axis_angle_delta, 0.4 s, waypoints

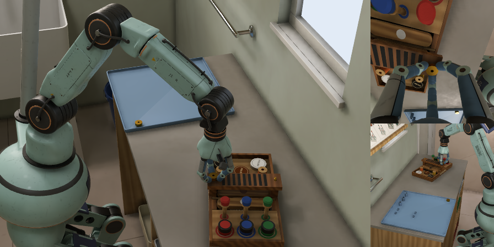R 367 -338 104, 1 0 -100, -82 58 0, 20, tips 0 -18 147, 15 9 146, -16 9 147. Base. Camera -55 -1416 1189, 24 75 -61, 95 -30 0

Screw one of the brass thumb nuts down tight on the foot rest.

position: 0.0 0.1 0.0; rotation: 0.01 0.03 1.00 12.5; gripper: 2.4; thumb: 0.0 -0.3 0.0; index: 0.2 0.2 0.0; middle: -0.3 0.2 0.0
